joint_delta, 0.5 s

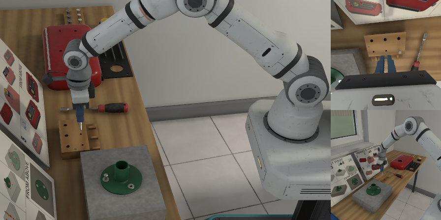R joints 8 50 81 0 48 -17, 689 -84 107, 1 -1 -100, 18 -98 1, 9. Torso joints 507. Base. Camera 573 1061 1065, -10 -77 -63, -100 6 7

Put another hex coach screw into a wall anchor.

R500487498500516500491 B500500500
